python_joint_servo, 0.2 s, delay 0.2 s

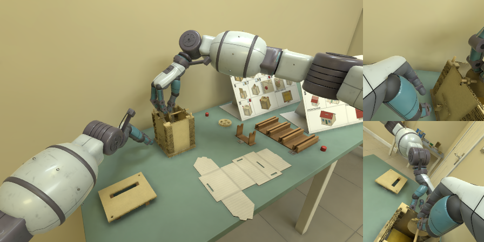R joints 124 17 -78 60 119 -75 -59, 872 82 175, -2 11 -99, -15 98 12, 0, tips 21 48 153, 29 66 155, 6 66 154. L joints 97 54 -65 100 59 -41 80, 874 174 60, 15 -69 -70, -97 -25 5, 9, tips 21 -37 153, 23 -80 155, 9 -54 93. Torso joints 280. Base. Camera 209 265 517, 81 -30 -51, -37 -93 -6
right.servo_j([2.169, 0.301, -1.363, 1.047, 2.085, -1.308, -1.028])
right.gripper.move(0.000)
right.move_thumb(0.021, 0.048, 0.153)
right.move_index(0.029, 0.066, 0.155)
right.move_middle(0.006, 0.066, 0.154)
left.servo_j([1.695, 0.949, -1.140, 1.750, 1.032, -0.715, 1.393])
left.gripper.move(0.009)
left.move_thumb(0.021, -0.037, 0.153)
left.move_index(0.023, -0.080, 0.155)
left.move_middle(0.009, -0.054, 0.093)
torso.move(0.280)
base.move(0.000, 0.000, 0.000)

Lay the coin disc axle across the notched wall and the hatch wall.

right.servo_j([2.171, 0.305, -1.389, 1.051, 2.102, -1.290, -1.038])
right.move_thumb(0.023, 0.062, 0.149)
right.move_index(0.029, 0.056, 0.151)
right.move_middle(0.006, 0.061, 0.152)
left.servo_j([1.697, 0.950, -1.139, 1.752, 1.033, -0.717, 1.393])
left.gripper.move(0.010)
left.move_middle(0.009, -0.054, 0.092)
torso.move(0.278)
